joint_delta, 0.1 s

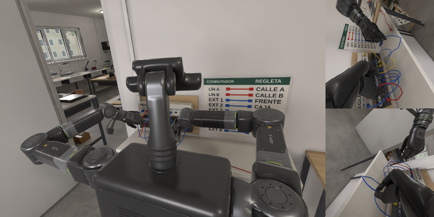R joints 101 8 -93 97 72 -49 0, 449 162 959, 39 1 -92, 0 100 1, 0, tips 15 38 125, 17 51 125, 6 45 63, -10 42 57, -22 41 51. L joints 100 92 -82 119 98 -49 -57, 459 372 1025, 61 22 -76, -34 94 0, 9, tips 15 -30 124, 15 -64 125, 7 -44 75, -10 -40 66, -21 -39 60. Torso joints 244. Base. Camera -254 -143 1456, 84 40 -36, 40 -91 -10

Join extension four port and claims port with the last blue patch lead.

R491529484551415456657500t502521492i503482493m500500500r500500500l500500500 L500500500500500500500501t500500500i499500500m500500500r500500500l500500500 B500500500
